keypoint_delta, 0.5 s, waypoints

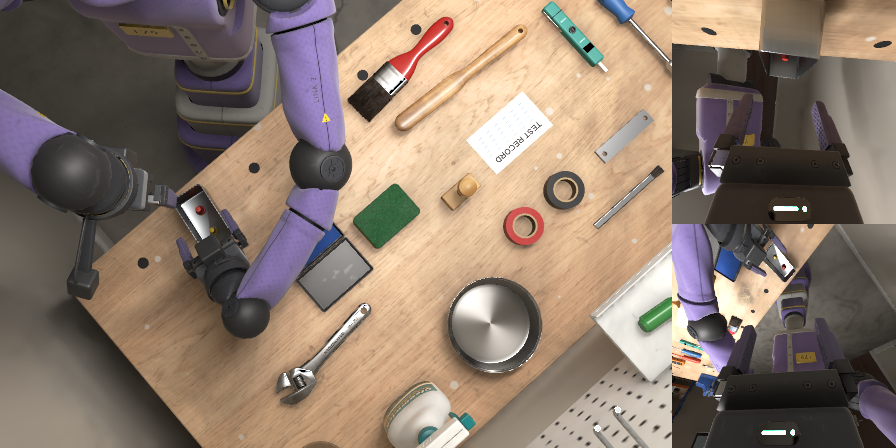R -222 742 87, 0 100 0, -100 0 7, 68. L -193 1004 66, -43 62 66, -84 0 -55, 68. Camera 1981, 0 100 8, 100 0 0

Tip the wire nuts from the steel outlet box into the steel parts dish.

R500500500500500499500500499 L498540507499499500499499500
